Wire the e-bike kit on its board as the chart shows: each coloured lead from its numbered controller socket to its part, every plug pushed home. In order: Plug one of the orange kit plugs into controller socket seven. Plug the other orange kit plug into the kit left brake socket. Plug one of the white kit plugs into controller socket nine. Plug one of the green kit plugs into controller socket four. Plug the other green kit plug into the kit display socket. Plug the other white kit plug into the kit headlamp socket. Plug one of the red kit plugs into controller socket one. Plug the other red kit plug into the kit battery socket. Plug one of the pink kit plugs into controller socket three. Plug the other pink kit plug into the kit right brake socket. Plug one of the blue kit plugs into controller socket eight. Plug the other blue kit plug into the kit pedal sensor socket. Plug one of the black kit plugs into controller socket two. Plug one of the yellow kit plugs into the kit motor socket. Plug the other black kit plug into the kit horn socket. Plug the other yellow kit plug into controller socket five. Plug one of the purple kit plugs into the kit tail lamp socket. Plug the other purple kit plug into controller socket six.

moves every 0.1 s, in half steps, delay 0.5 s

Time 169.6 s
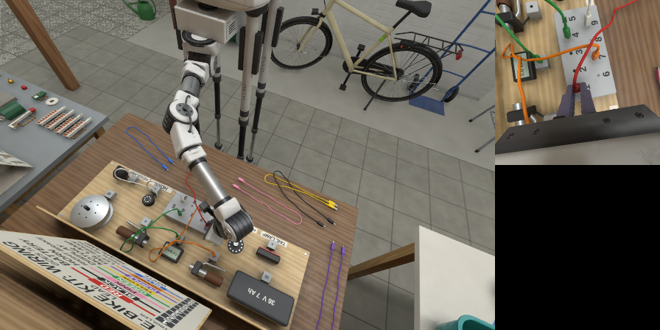C556 R483697318460587529541489591012e459627376

hold
hold
hold
R500512502
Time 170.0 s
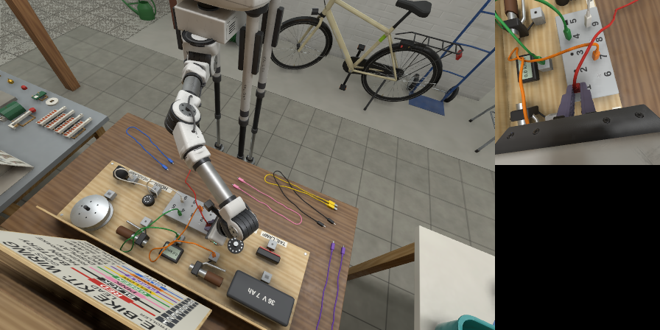C556 R484697318451584525541497591012e462626376

R500518502
R500524500
R500528500
hold
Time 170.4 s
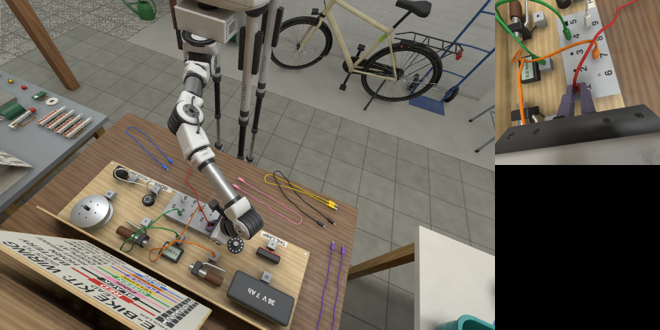C556 R484698318448582524541500591012e463627376

hold
hold
R500510502
R500502502500500498510
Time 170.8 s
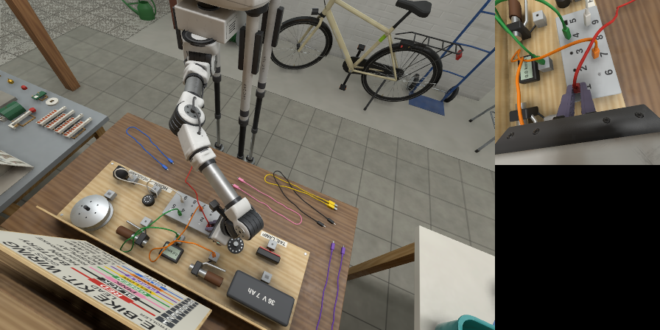C556 R484700318448582524541500591012e464628376

R500500502500500498508
hold
hold
hold
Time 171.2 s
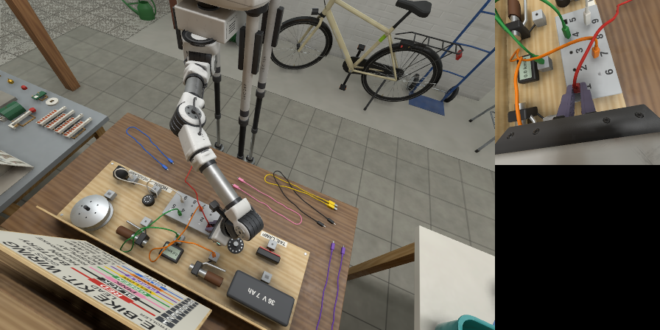C556 R484700318448582524541500591012e464628376

hold
R502496498
R511474494500500502500
R523446491
